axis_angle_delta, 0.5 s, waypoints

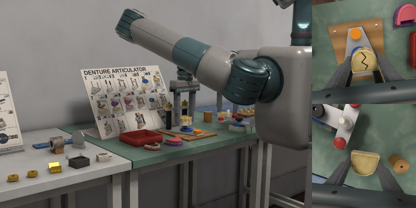R 564 -256 866, 0 0 -100, 97 26 0, 66. L 547 24 883, 0 0 -100, -1 100 0, 66. Base. Camera -614 1078 1220, 78 -61 -17, -61 -79 1

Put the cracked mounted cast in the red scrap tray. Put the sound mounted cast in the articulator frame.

right position: -0.1 12.7 2.2; rotation: 0.01 0.00 -1.00 47.6; gripper: 5.6
left position: 0.6 12.3 1.4; rotation: -0.43 0.90 0.11 0.1; gripper: 5.6
base: 0.0 0.0 0.0
